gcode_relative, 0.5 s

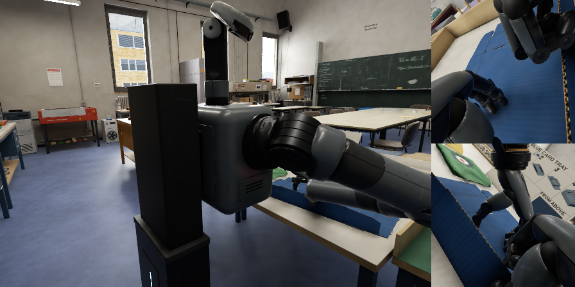R 521 -13 847, 19 14 -97, 81 54 24, 3, tips 19 21 109, 24 36 72, 6 44 75, -13 40 67. L 591 62 818, 1 0 -100, -67 74 0, 66, tips 14 -7 123, 27 -90 125, 6 -89 124, -16 -89 121. Base. Camera -327 -502 1292, 58 79 -22, 80 -59 -2

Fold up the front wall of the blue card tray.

T1 G91 G1 X0.0 Y0.0 Z0.0 A0.0 B0.0 C0.0 S0.0
T2 G91 G1 X-3.1 Y-1.8 Z0.0 A0.2 B0.3 C-0.5 S65.5
